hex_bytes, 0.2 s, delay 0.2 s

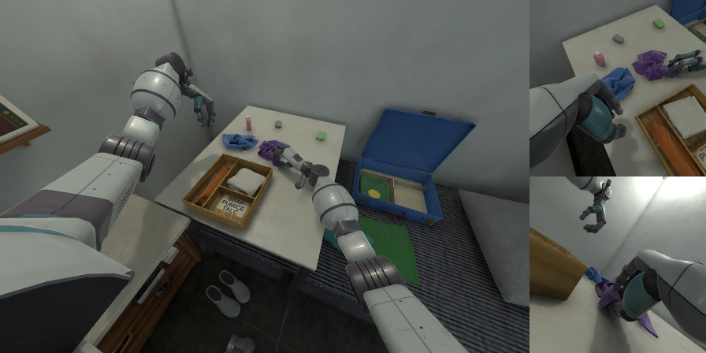R 73 651 703, -48 65 60, -41 -76 50, 26, tips 21 35 153, 30 82 154, 6 80 154. L -283 470 761, 7 85 -52, -49 -42 -76, 22, tips 21 -37 153, 30 -79 155, 6 -80 154. Base. Head 22 49. Camera 689, 0 75 66, 100 0 0

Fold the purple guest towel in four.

8167FF7F3800800800E028018128018007C78008007D5801800800800800800800D03800800800800800800800800800800800800800800
